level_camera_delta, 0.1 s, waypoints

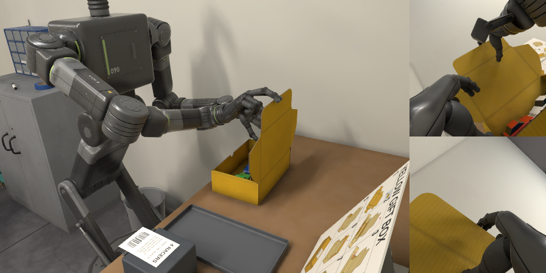R 170 338 877, 80 28 -53, 23 -96 -15, 80, tips 15 -1 124, 24 94 125, 6 95 126, -10 40 66, -22 39 59. L 168 466 1052, 44 57 -69, -30 82 48, 78, tips 15 -2 123, 24 -94 125, 6 -94 125, -10 -40 67, -21 -39 60. Base. Camera 1390, -2 41 91, 100 5 0

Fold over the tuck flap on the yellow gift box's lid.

R504510498493500490499t500500500i500500500r500500500l500500499 L500503501500500500517t501517497i500500500m500500500r500500500l500501500 B500500500
